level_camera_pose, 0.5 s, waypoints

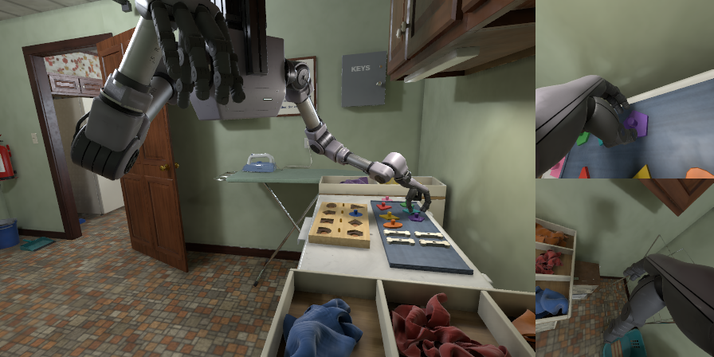R -77 -28 342, 0 100 0, 64 0 -76, 96, tips 15 -12 123, 26 105 124, 5 106 125, -16 106 122, -40 102 103. L 597 404 1066, 0 100 0, -100 0 -8, 38, tips 15 -20 124, 23 -73 125, 5 -73 125, -11 -40 66, -27 -38 59. Base. Camera 460, -1 22 97, 100 5 0
R481493335500600500564500424096t500500500i500500500m500500500r500500500l500500500 L649601516500600500400500492038t500500500i500500500m500500500r500500500l500500500 B500500500

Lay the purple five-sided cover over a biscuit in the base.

L649603516500600500400500491021t500490500i499509500m500510500l500499500
